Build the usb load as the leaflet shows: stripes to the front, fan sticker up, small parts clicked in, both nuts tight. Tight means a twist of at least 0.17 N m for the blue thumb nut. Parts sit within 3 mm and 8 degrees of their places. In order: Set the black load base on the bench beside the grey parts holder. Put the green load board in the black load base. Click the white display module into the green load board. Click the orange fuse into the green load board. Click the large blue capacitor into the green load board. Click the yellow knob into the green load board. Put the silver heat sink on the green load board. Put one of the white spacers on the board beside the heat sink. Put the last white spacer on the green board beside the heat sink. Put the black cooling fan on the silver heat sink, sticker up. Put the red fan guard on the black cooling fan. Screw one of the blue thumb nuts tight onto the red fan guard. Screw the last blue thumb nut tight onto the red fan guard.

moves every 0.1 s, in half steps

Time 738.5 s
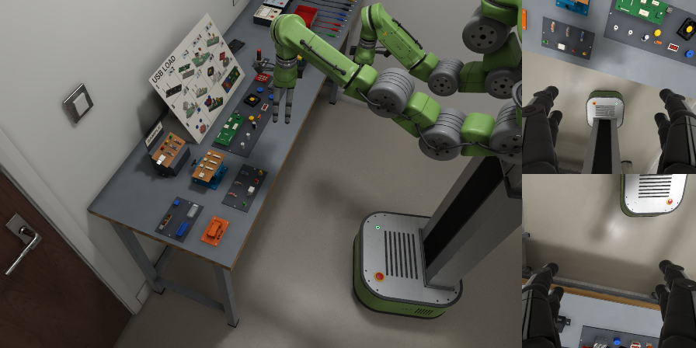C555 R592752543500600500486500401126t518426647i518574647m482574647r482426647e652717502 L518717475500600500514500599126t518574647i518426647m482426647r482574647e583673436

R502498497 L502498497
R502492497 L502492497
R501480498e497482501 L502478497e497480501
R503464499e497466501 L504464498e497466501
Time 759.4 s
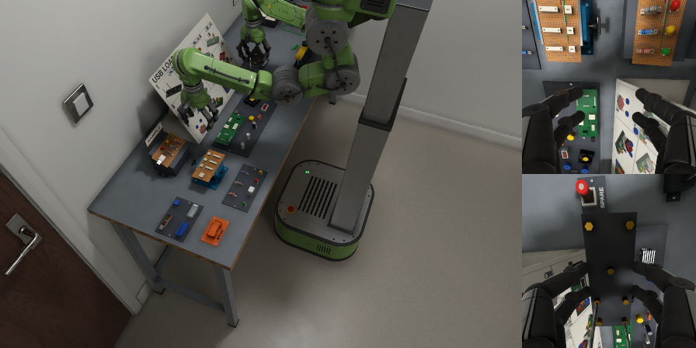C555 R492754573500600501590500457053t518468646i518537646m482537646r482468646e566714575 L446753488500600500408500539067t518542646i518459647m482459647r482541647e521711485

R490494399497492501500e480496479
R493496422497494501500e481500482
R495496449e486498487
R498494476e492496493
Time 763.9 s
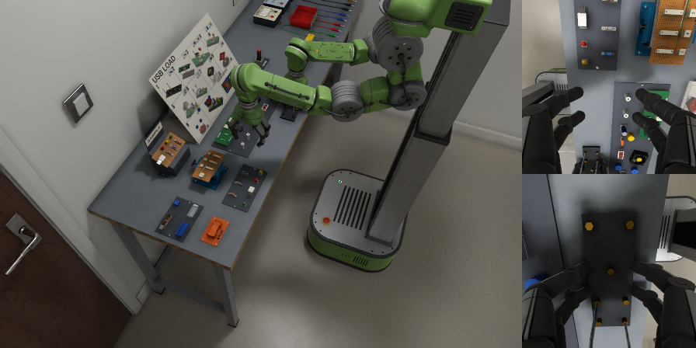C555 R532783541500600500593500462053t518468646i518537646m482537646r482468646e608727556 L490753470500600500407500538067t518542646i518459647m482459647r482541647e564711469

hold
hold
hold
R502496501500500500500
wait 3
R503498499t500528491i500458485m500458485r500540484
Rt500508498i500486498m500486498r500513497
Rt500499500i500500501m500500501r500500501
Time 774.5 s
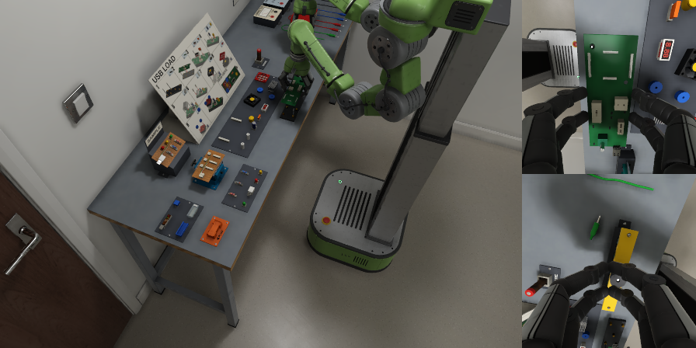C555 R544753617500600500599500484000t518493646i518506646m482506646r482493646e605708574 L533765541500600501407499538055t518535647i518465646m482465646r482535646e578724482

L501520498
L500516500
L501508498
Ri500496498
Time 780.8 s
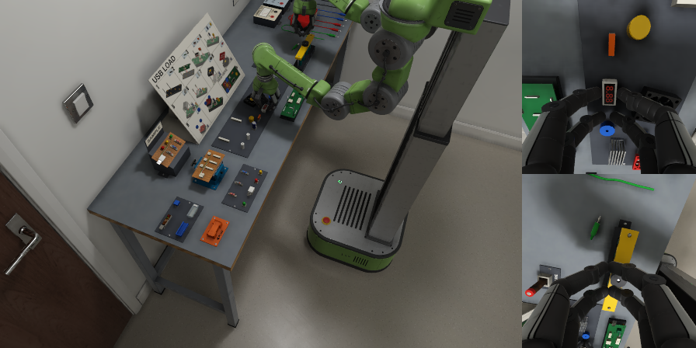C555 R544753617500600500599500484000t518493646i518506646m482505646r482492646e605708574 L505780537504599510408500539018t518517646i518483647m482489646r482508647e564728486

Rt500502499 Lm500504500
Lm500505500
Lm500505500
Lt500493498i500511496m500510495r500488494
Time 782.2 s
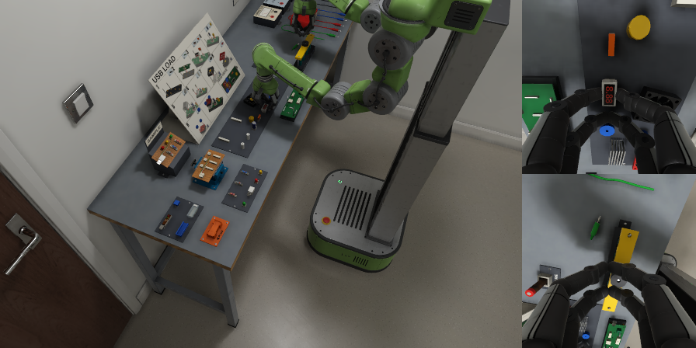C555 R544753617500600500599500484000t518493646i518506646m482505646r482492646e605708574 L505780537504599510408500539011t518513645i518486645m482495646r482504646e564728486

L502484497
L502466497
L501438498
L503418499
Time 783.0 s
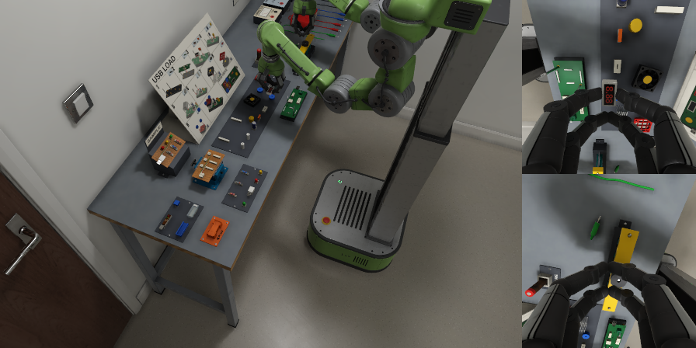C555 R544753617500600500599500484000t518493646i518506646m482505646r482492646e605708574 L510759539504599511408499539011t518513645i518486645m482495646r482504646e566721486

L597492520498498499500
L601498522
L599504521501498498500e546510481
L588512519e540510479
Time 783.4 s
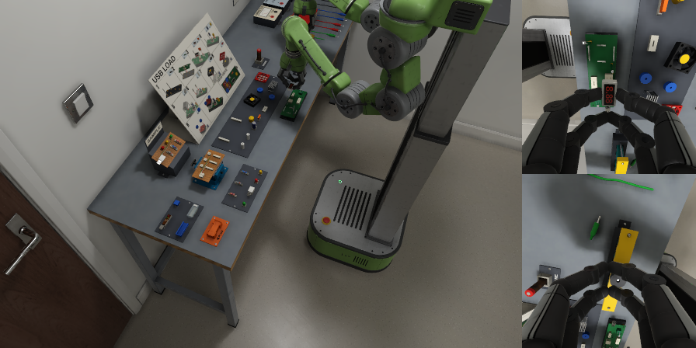C555 R544753617500600500599500484000t518493646i518506646m482505646r482492646e605708574 L532759544503599510407499538011t518513645i518486645m482495646r482504646e576723482

L565534512
L538554506
L517554503
L506540501
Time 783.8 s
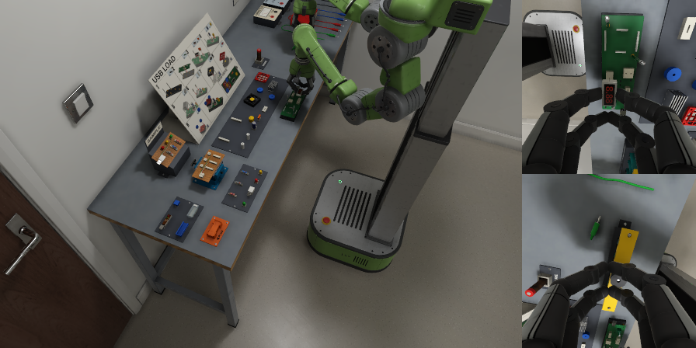C555 R544753617500600500599500484000t518493646i518506646m482505646r482492646e605708574 L539767545504599510407500537011t518513645i518486645m482495646r482504646e580728479

L501520498
L502506497
hold
hold
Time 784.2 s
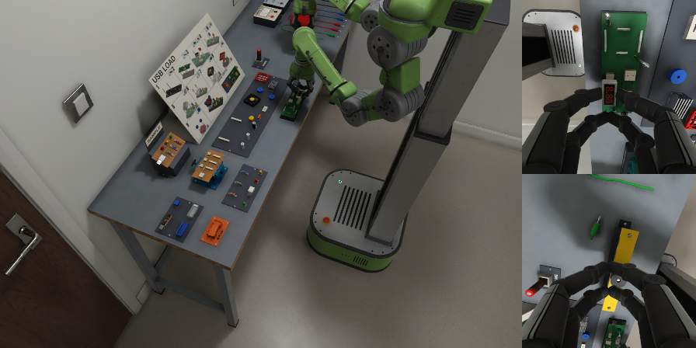C555 R544753617500600500599500484000t518493646i518506646m482505646r482492646e605708574 L539770545504599511407500538011t518513645i518486645m482495646r482504646e581729479

L500510500
L500522500499500502500
L501528498
Ri500497499 L501524498
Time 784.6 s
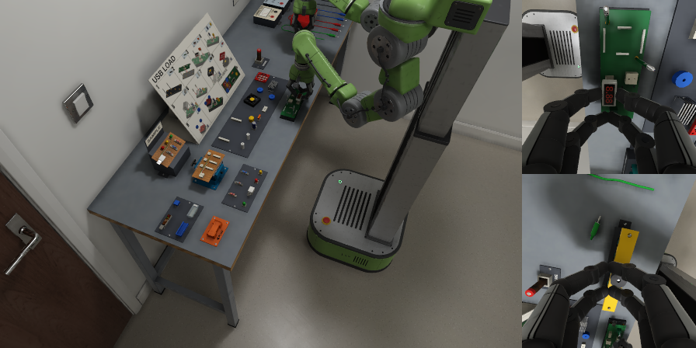C555 R544753617500600500599500484000t518493646i518506646m482505646r482492646e605708574 L539774545504599510407500538011t518513645i518486645m482495646r482504646e581730478

L501522498
L501522498500500500500
L502524497
L502528497t500469481
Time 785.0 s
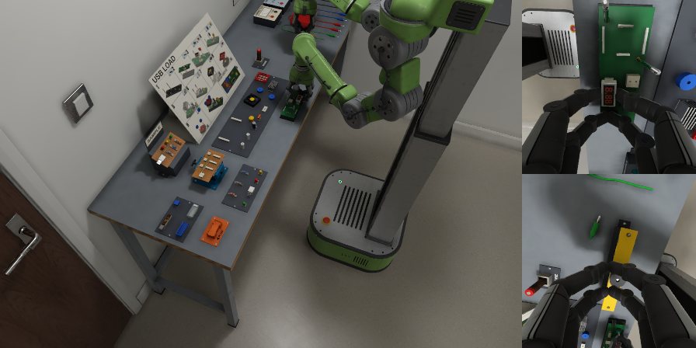C555 R544753617500600500599500484000t518493646i518506646m482505646r482492646e605708574 L539776545503599510407499537011t518512644i518486645m482495646r482503646e581731478

L502528497
hold
hold
Rm500496499 L503532495498500496500t500467478i500549462m500548455r500452454
L503536495t500465475i500551458m500550450r500451450
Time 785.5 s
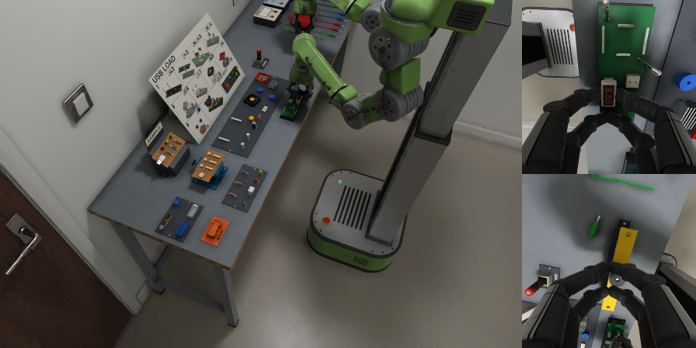C555 R544753617500600500599500484000t518493646i518506646m482506646r482492646e605708574 L539777546503599511407499537011t518512644i518486645m482494646r482503645e581731478

L504536493495502497500t500464475
Rm500496498 L504534493495502497500i500551457r500451451
Rr500504498
hold
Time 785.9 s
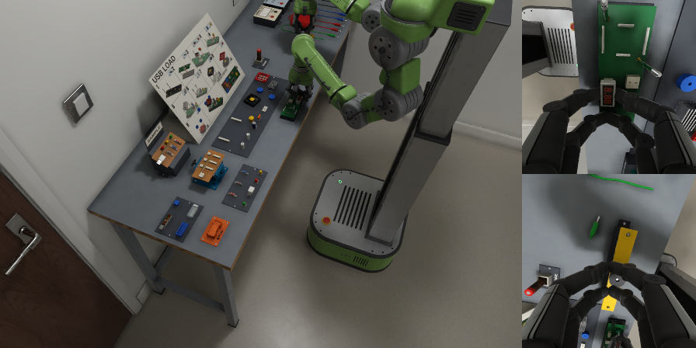C555 R544753617500600500599500484000t518493646i518506646m482505646r482493646e605708574 L539777546504599511407500537010t518511644i518485645m482494646r482502644e581731478

hold
L506526494496502500500
L505516496
Rr500503499 L505508496
L503502495497502501500t500472483i500543471m500543465r500459466
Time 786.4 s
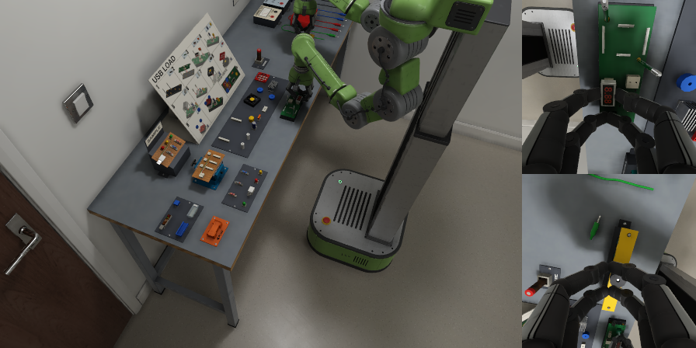C555 R544753617500600500599500484000t518493646i518506646m482505646r482493646e605708574 L539777545504599510407500537010t518512644i518485645m482494646r482502645e581731478

L502500497t500490495i500517493m500518491r500483491
Lt500500499i500500501m500500501r500499500
Lt500501500i500499500m500499500r500501500
Ri500496499 L502502497500500500500t500501500i500499500r500501500
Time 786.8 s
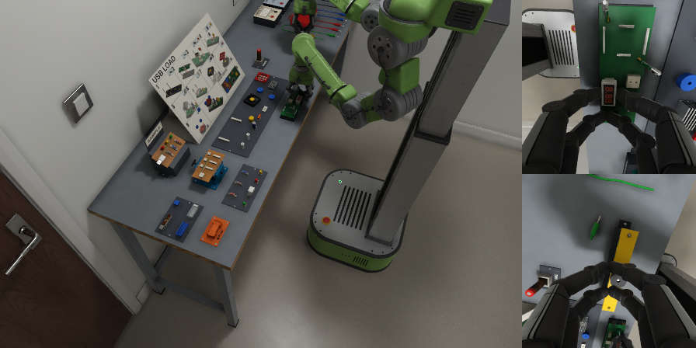C555 R544753617500600500599500484000t518493646i518506646m482505646r482492646e605708574 L539777545504599510407500537015t518515644i518484646m482491648r482503645e581731478

Lt500501499i500498499m500500498r500502499
Ri500496498 Lt500504500i500496500m500497499r500507500
Lt500507501i500495500m500491499r500516501
Lt500507502i500497501m500491500r500519502
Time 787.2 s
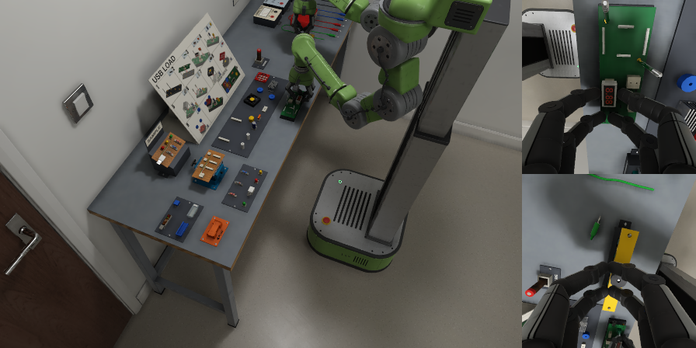C555 R544753617500600500599500484000t518493646i518506646m482505646r482492646e605708574 L539777545504599510407500537023t518519645i518480646m482487646r482508644e581731478

Lt500503502i500500501r500519502
L501498498t500499501r500515502
L500486500t500500501r500506501
L500468500t500496500i500503500m500502500r500498501
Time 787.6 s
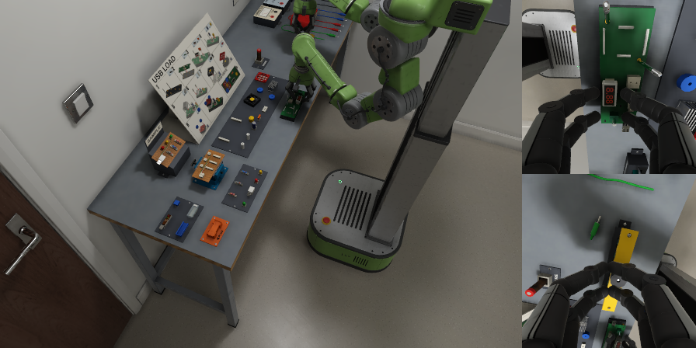C555 R544753617500600500599500484000t518493646i518506646m482505646r482492646e605708574 L539776545504599510407500537026t518522646i518480647m482481646r482526646e581731478

L496444495t500495500i500504500m500503500r500490500
L484434488t500495500r500495500
L460448474497500501500t500497500r500494500
L434472462t500495498i500509497m500508497r500492497
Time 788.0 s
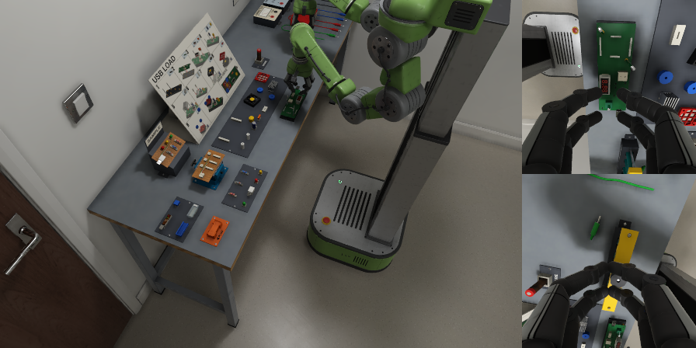C555 R544753617500600500599500484000t518493646i518506646m482505646r482492646e605708574 L535765543504599510407500537017t518517647i518484647m482484646r482520647e579726480

L414490452497500501500t500488495i500519492m500519493r500481493
L403496448497500501500t500499500i500501500m500501500r500499500
L402498445t500504502i500493503m500493503
L405500444496500502500
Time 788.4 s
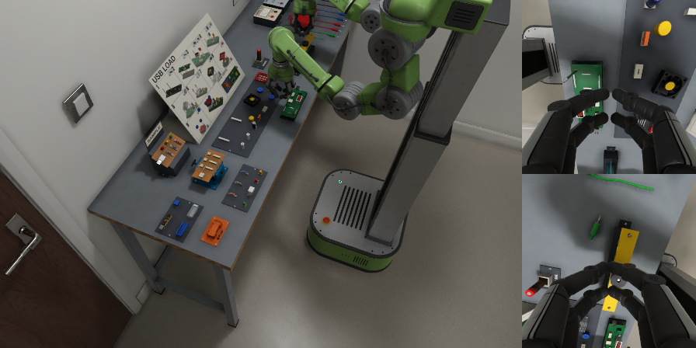C555 R544753617500600500599500484000t518493646i518506646m482505646r482492646e605708574 L516763533504600508407501537007t518513645i518490645m482489645r482513645e572723482

L417510451
L431522460
L459530476t500501500
L482532487i500499500
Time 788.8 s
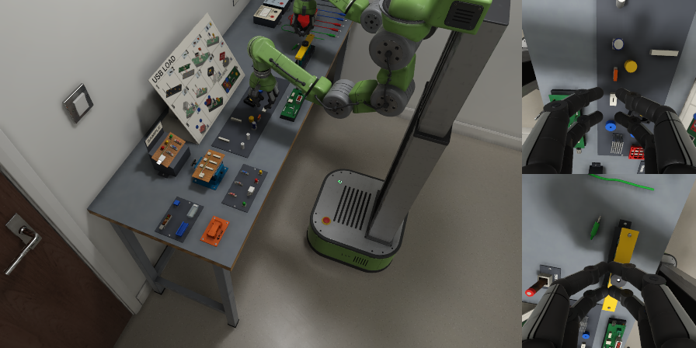C555 R544753617500600500599500484000t518493646i518506646m482505646r482492646e605708574 L502767525504600507407501537015t518516646i518485647m482484647r482516646e564723482

L498522496
L501508498
L503500499499500502500
hold
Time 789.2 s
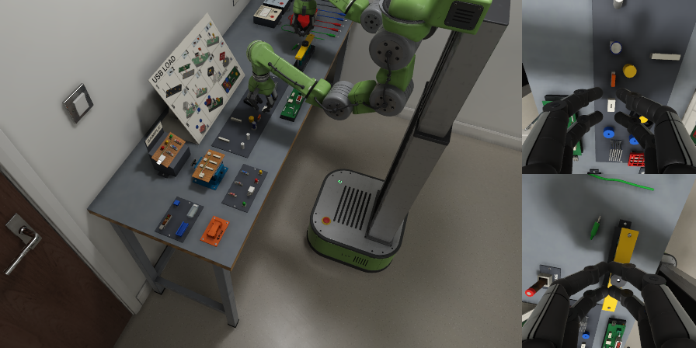C555 R544753617500600500599500484000t518493646i518506646m482505646r482492646e605708574 L501770525503600507407500537016t518516646i518484647m482484647r482516646e564724482

hold
L497510498500502500500
L492522498
L493534496500502500500
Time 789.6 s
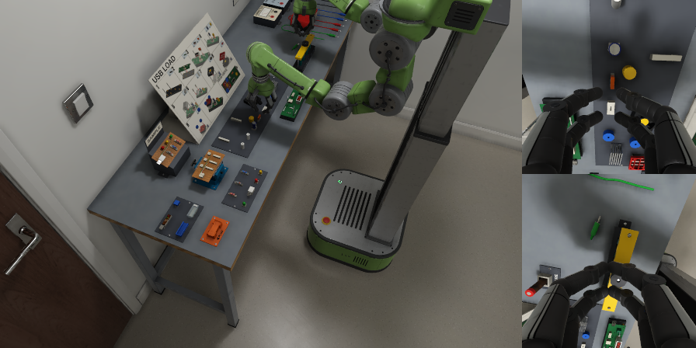C555 R544753617500600500599500484000t518493646i518506646m482505646r482492646e605708574 L500772524503600506408501538016t518516646i518484647m482484647r482516646e564725482

L495540497
Rm500497499 L499536497
L499524497
Ri500497499 L501510498
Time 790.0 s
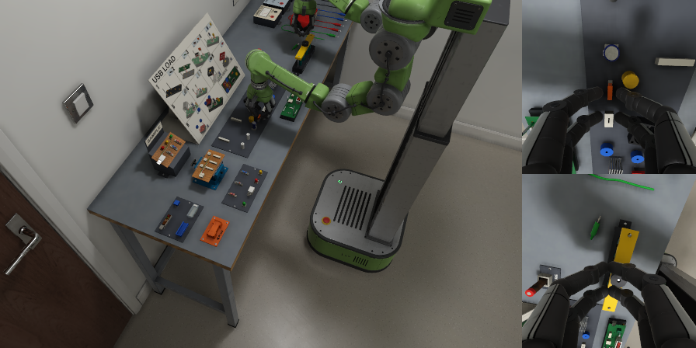C555 R544753617500600500599500484000t518493646i518506646m482505646r482492646e605708574 L500780524503600506408501539016t518516646i518484647m482484647r482516646e564727482

Rm500497498 L501504498
hold
Lt500498501i500503500m500503500r500498501
Lt500496501i500505500m500505500r500496501
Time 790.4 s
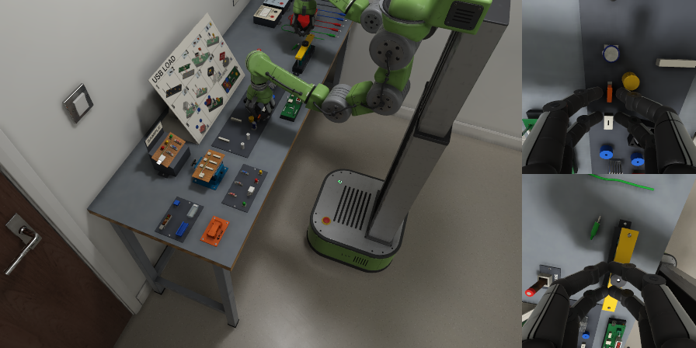C555 R544753617500600500599500484000t518493646i518506646m482506646r482492646e605708574 L499780524503600506408500539015t518516647i518484647m482484647r482516646e564727482

Lt500495500i500505500m500505500
Lt500494500i500506500m500506500r500494500
Lt500494500i500506500m500506500r500494500
Lt500494500i500506500m500506500r500494500
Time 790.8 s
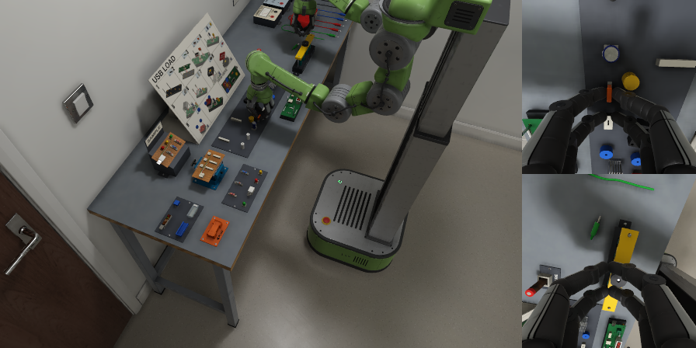C555 R544753617500600500599500484000t518493646i518506646m482506646r482492646e605708574 L499780524503600506408500539003t518509647i518490647m482491647r482510647e564727482

Lt500498499i500502499m500502499r500498499
Rm500496499 Lt500488493i500518490m500516491r500484491
L503500499t500477486i500533478m500530480r500469480
Lt500470480i500541469m500538471r500461471
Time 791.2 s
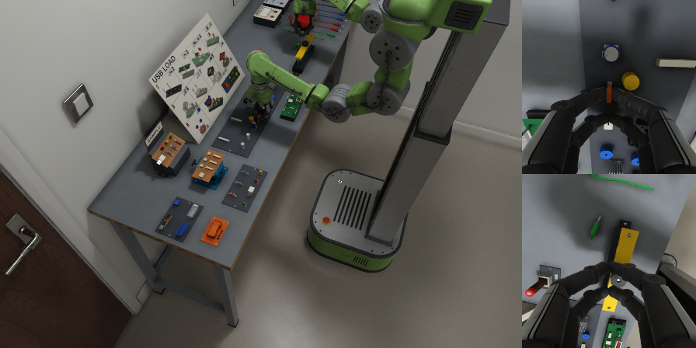C555 R544753617500600500599500484000t518493646i518506646m482505646r482492646e605708574 L499780524503600506408500539000t518507646i518492646m482495645r482506645e564727482

Li500540470r500463472
L501496498r500463472
L501482498
L503462499t500472482
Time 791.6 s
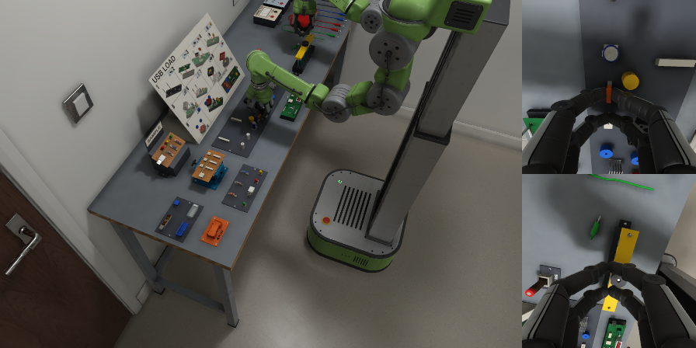C555 R544753617500600500599500484000t518493646i518506646m482505646r482492646e605708574 L499779524503600506408500539000t518506646i518492646m482496645r482505645e564727482

L506436501
Ri500496498 L513422510
L535436527
L558462548
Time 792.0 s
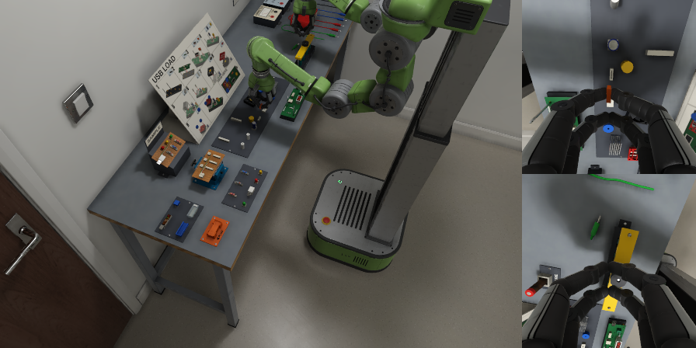C555 R544753617500600500599500484000t518493646i518506646m482505646r482492646e605708574 L502766527502600506408500539000t518506646i518492646m482496645r482505645e564722483

L578486564
L587496574500498500500
L592500577
L589500573501498498500
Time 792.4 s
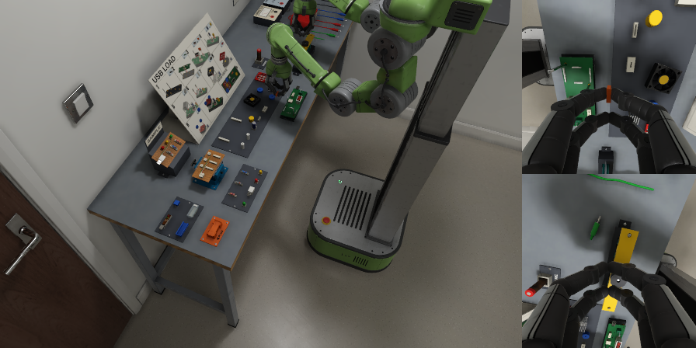C555 R544753617500600500599500484000t518493646i518506646m482505646r482492646e605708574 L519764541502600506407500538000t518506646i518492646m482496645r482505645e571724486

L583508567501498498500
L571518558
L546528536
L520532517
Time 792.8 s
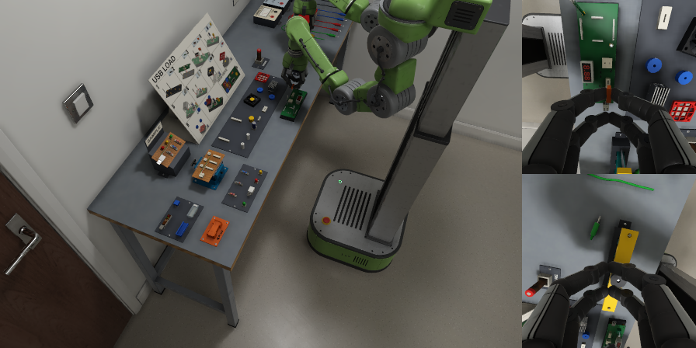C555 R544753617500600500599500484000t518493646i518506646m482505646r482492646e605708574 L532767552502600506407500537000t518506646i518492646m482496645r482505645e574726489

L507522504
L503508499
hold
hold
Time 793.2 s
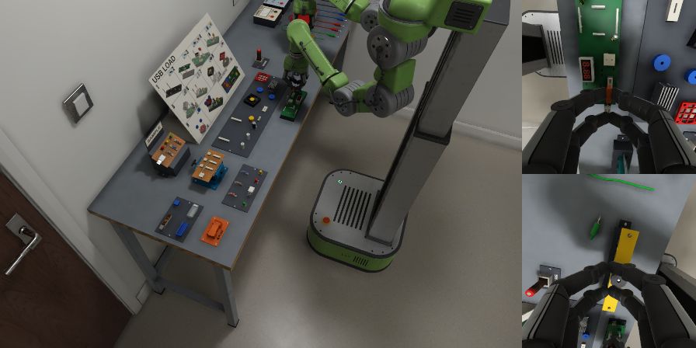C555 R544753617500600500599500484000t518493646i518506646m482505646r482492646e605708574 L534771554503600506407500537000t518506646i518492646m482496645r482505645e575728488

L499508497
Ri500497499 L497518498
L498524499502500501500
L499524497
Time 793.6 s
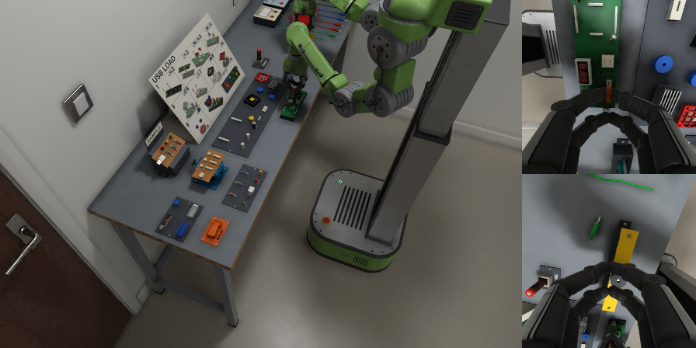C555 R544753617500600500599500484000t518493646i518506646m482505646r482492646e605708574 L533774554503600506407500537000t518506646i518492646m482496645r482505645e575729488

L502522497
L502520497
L502522497
L502524497
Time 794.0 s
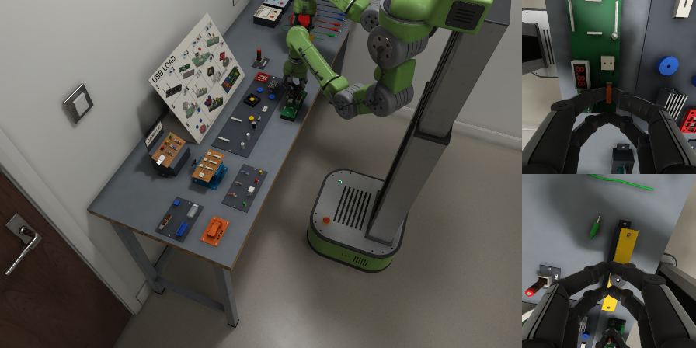C555 R544753617500600500599500484000t518493646i518506646m482505646r482492646e605708574 L533777554502600507407499537000t518506646i518493645m482496645r482505645e575730487

L501522498
hold
hold
hold
L502514497
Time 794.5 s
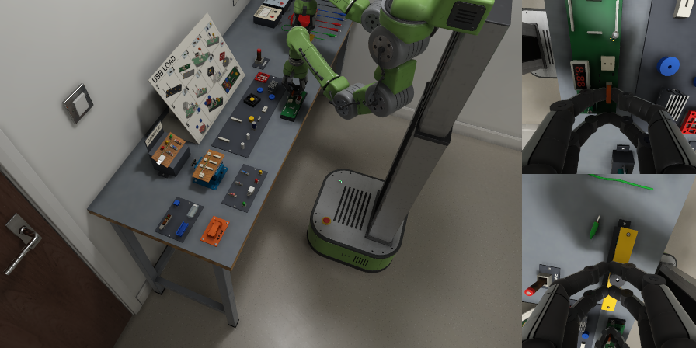C555 R544753617500600500599500484000t518493646i518506646m482505646r482492646e605708574 L533777554501600507407499537000t518506645i518492645m482496645r482505645e575730488

L502510497
L502504497
L502500497t500478487i500532481m500529481r500471481
L502500497t500492496i500512495m500511495r500489495
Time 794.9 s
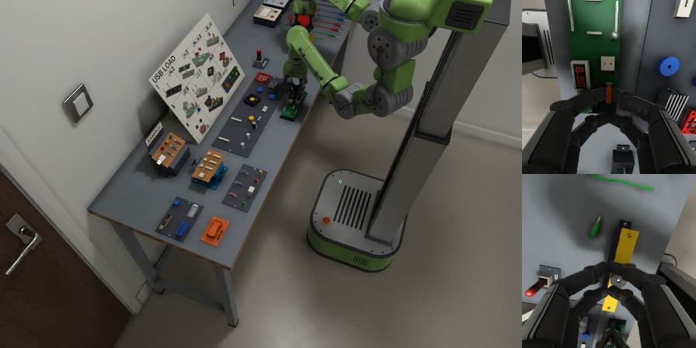C555 R544753617500600500599500484000t518493646i518506646m482505646r482492646e605708574 L533777554502600506407499537000t518506645i518492645m482496645r482505645e575730488

Ri500496498 L502500497t500501500i500501500m500499500r500501500
L502500497500500500500t500501500i500499500
Lt500501500m500499500r500501500
Lt500502499i500499499m500499499r500501499
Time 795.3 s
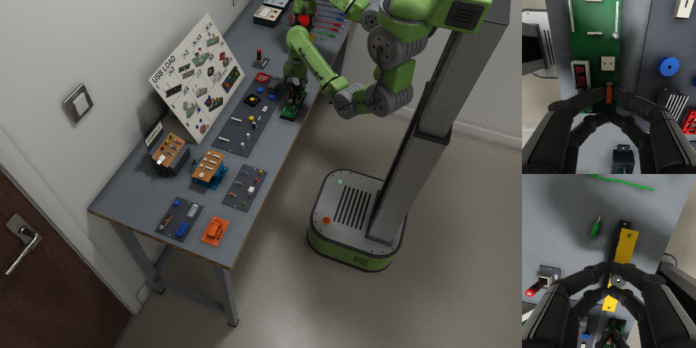C555 R544753617500600500599500484000t518493646i518506646m482505646r482492646e605708574 L533777554502600506407500537003t518509646i518490646m482493646r482508646e575730488

Lt500503499i500497499m500497499r500503499
Lt500503500m500497500
Li500496500r500502500
hold
